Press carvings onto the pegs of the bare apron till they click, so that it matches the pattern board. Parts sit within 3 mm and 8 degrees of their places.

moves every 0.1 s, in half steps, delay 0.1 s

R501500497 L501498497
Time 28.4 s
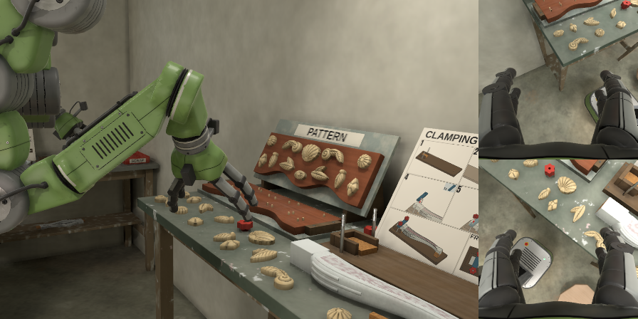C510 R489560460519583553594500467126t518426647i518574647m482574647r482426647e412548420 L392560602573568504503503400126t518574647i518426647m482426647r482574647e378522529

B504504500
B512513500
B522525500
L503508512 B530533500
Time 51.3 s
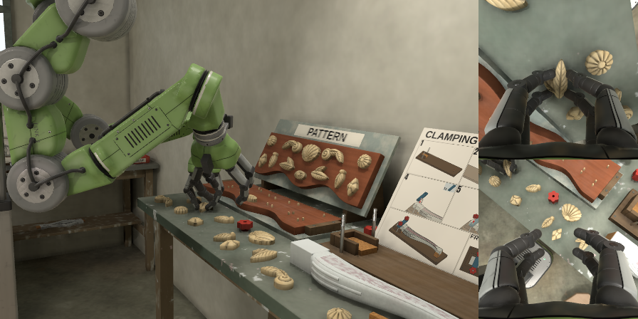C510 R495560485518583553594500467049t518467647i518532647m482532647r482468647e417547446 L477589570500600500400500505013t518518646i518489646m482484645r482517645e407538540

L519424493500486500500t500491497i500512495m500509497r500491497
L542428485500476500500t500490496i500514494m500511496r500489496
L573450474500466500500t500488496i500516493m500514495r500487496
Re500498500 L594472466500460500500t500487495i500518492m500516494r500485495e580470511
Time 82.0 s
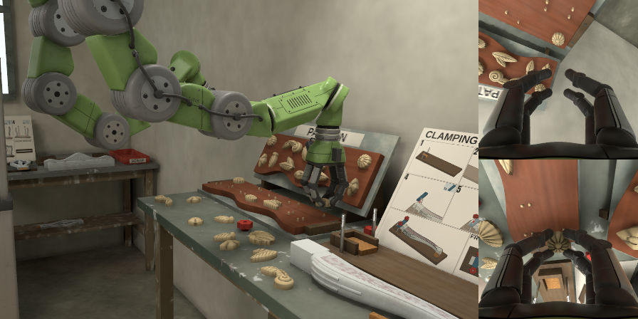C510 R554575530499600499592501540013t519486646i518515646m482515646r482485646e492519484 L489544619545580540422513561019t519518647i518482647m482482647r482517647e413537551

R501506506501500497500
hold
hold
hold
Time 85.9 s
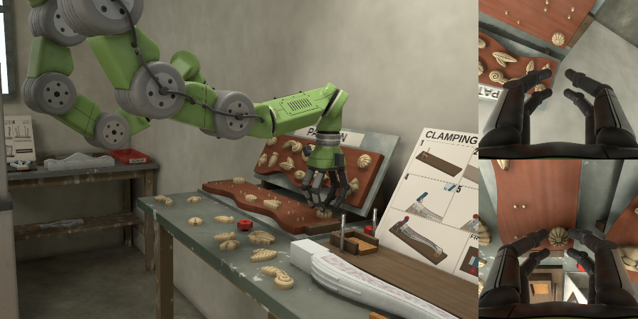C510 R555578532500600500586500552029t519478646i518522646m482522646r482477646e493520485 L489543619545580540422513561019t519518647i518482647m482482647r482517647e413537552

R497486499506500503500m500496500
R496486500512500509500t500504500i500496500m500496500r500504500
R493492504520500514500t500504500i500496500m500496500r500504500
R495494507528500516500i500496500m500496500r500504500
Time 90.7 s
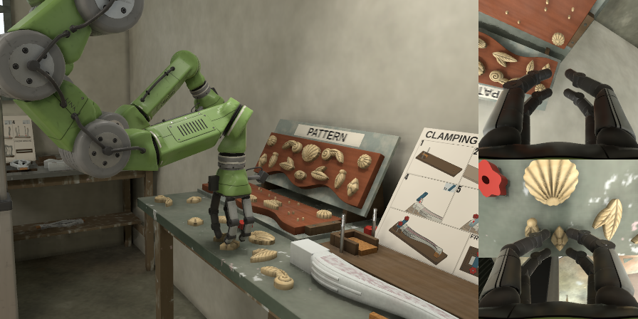C510 R497587496500600500551500414024t518480646i518520647m482520647r482479647e440532445 L489543619545580540422513561019t519518647i518482647m482482647r482517647e413537552

R501510497
R499510498
R499510498
R499510498
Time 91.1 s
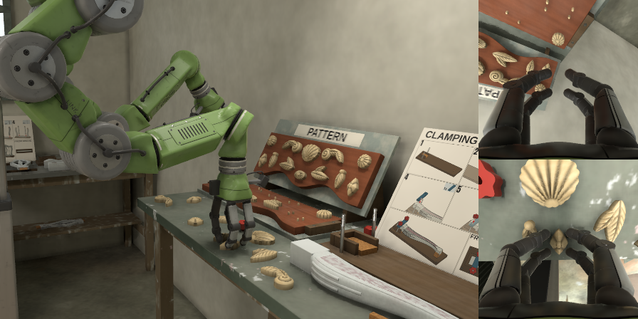C510 R498589496500600500551500414024t518480646i518520647m482520647r482479647e440533446 L489543619545580540422513561019t519518647i518482647m482482647r482517647e413537552

R500510500
hold
R497502499
hold
hold
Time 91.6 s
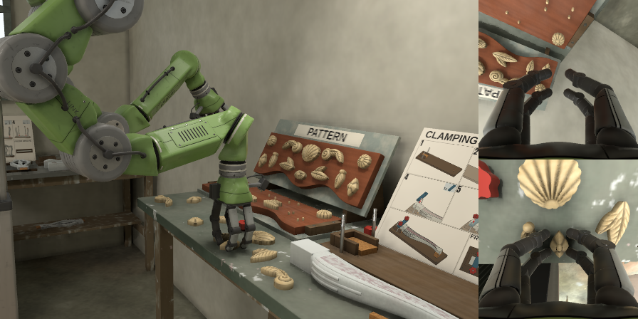C510 R498591496500600500551500414024t518480646i518520647m482520647r482480647e440533446 L489543619545580540422513561019t519518647i518482647m482482647r482517647e413537552

Rt500502500i500497500m500497500r500503500
Rt500505500i500495500m500495500r500505500
Ri500495500
Rt500505500i500495500m500495500r500505500
Rt500505500i500495500m500495500r500505500
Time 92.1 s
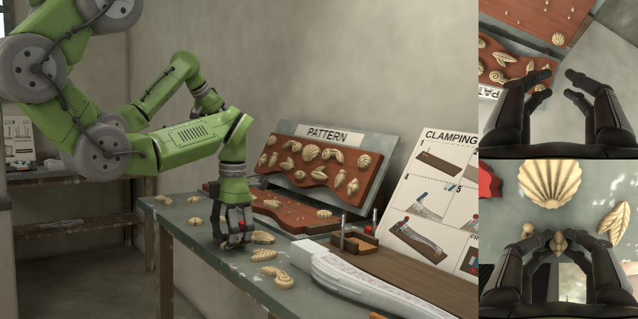C510 R498591496500600500551500414015t518485646i518516647m482516647r482484647e440533446 L489543619545580540422513561019t519518647i518482647m482482647r482517647e413537552

Ri500495500m500495500r500505500
Rt501500500i500498500m500499500r500502500
Rt500504498i500492497m500492497r500508497
Rt500510495i500485493m500485493r500515493
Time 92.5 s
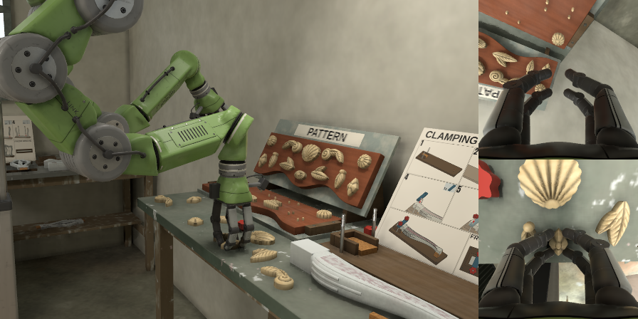C510 R498591496500600500551500414011t518487647i518514647m482514647r482486647e440533446 L489543619545580540422513561019t519518647i518482647m482482647r482517647e413537552

Rt500514493i500480490m500480490r500520490
R499496498t500513494i500482491m500481491r500519491
R501478497m500482492
R503456501i500483492
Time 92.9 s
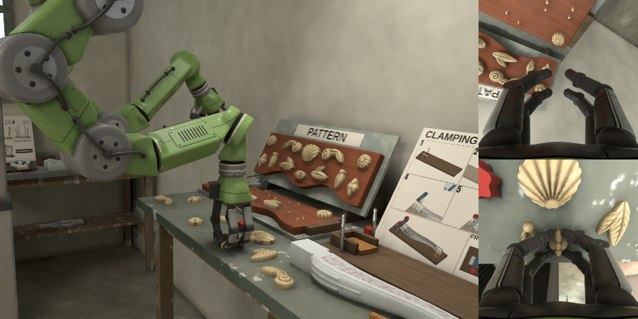C510 R498590496500600500551500414007t519489645i518512646m482512646r482488646e440533446 L489543619545580540422513561019t519518647i518482647m482482647r482517647e413537552

R511436507
R523424516
R549438532e554478545
R575462549e576488562
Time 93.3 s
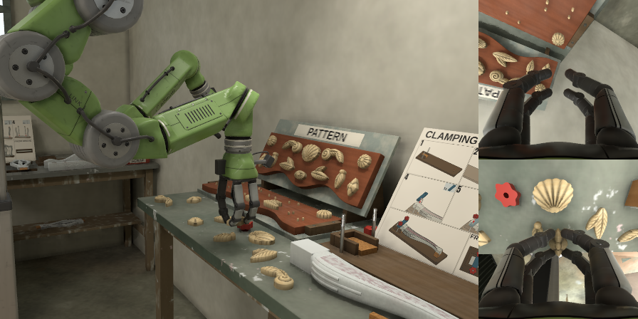C510 R502576499500600500551500414007t519489645i518512646m482512646r482488646e443528448 L489543619545580540422513561019t519518647i518482647m482482647r482517647e413537552

R589480557500502500500e584486569
R592492558e585486566
R589500557e583490563 Le501500502
R585502554
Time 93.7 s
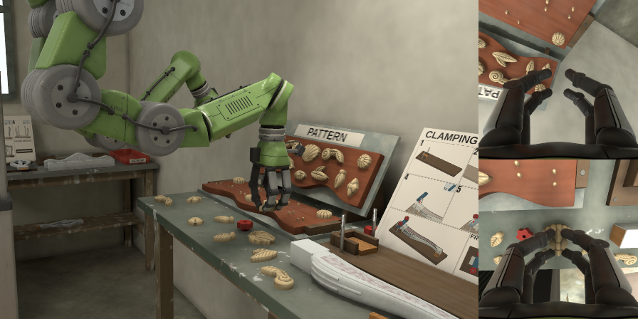C510 R521573511499600499550500413007t519489645i518512646m482512646r482488646e460525462 L490544619545580540422513561019t519518647i518482647m482482647r482517647e414537552

R575504549
R560508539
R540512525
R520516511
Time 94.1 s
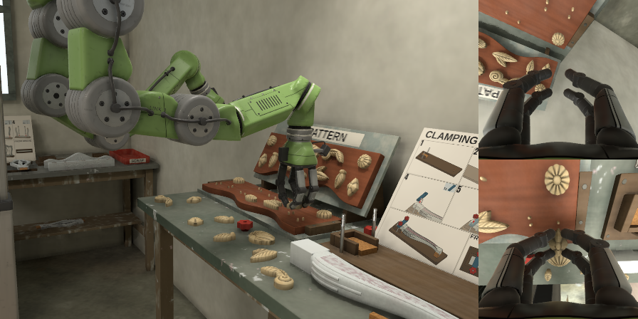C510 R537575521499600499550500413007t519489645i518512646m482512646r482488646e476522474 L489543619545580540422513561019t519518647i518482647m482482647r482517647e413537552

R506512503
R500504500502500499500
R497502499502500499500
hold
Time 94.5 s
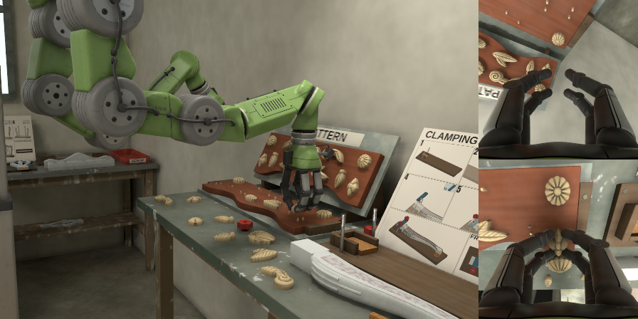C510 R539577523499600500550500413007t519489645i518512646m482512646r482488646e478522475 L489543619545580540422513561019t519518647i518482647m482482647r482517647e413537552

hold
hold
R501504497500498500500
R502510499
R502512499500498500500
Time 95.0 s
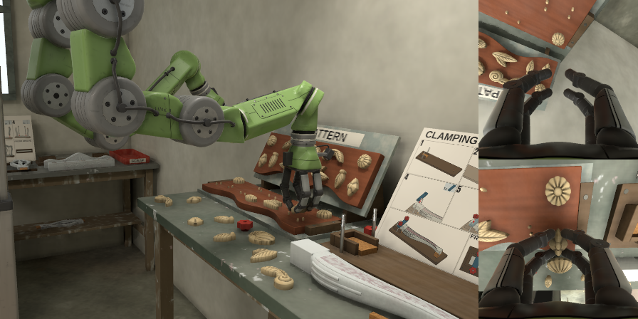C510 R539578523500600500551500414007t519489645i518512646m482512646r482488646e478522475 L489543619545580540422513561019t519518647i518482647m482482647r482517647e413537552

R502514499
R501518497499498498500
R499518498
R497514499
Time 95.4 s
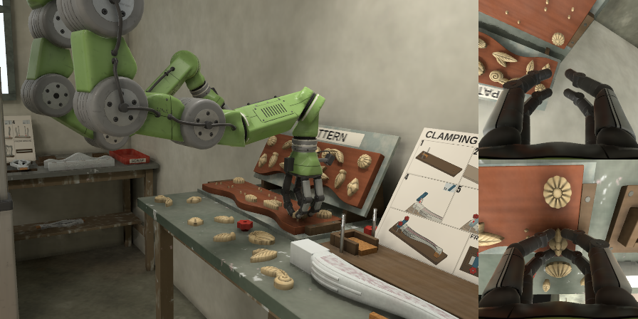C510 R540581523500600500552500414007t519489645i518512646m482512646r482488646e478524476 L489543619545580540422513561019t519518647i518482647m482482647r482517647e413537552

R499512498
hold
Rt499511495i501483492m501482492r501518492
R499506498i501483492m501482492r501518492
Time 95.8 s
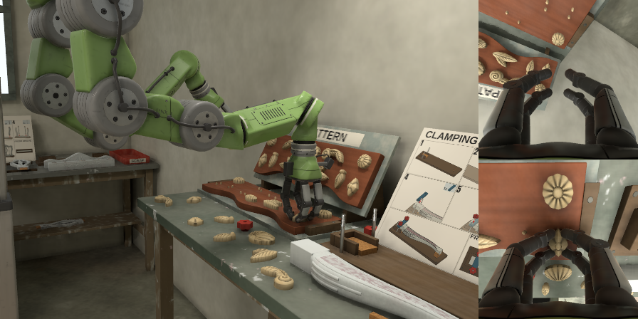C510 R539583523501600500552499415006t519489645i518512646m482512646r482488646e478525476 L489543619545580540422513561019t519518647i518482647m482482647r482517647e413537552

Ri501483492m501482492r501518492
Rt499509497i501487495m501486495r501514495
R499502498t500503499i500495499m500495499r500505499
R499500498t500499500i500501500m500501500r500499500
R499498498t500499500i500501500
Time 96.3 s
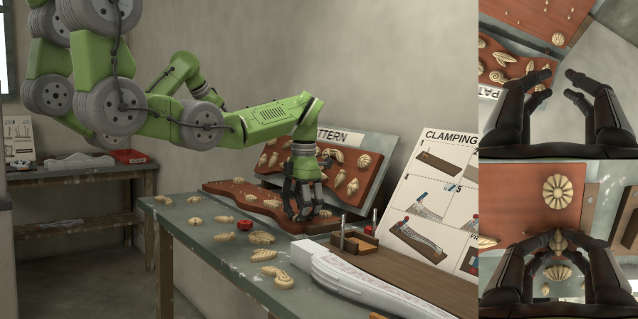C510 R539583523500600500552499415008t518488646i518512646m482513646r482487646e478525476 L489543619545580540422513561019t519518647i518482647m482482647r482517647e413537552

R499492498t500498499i500502499m500502499r500498499
R499478498i500502500
R497468499t500498500m500502500r500498500
R496478498t500499500i500501500m500501500r500499500
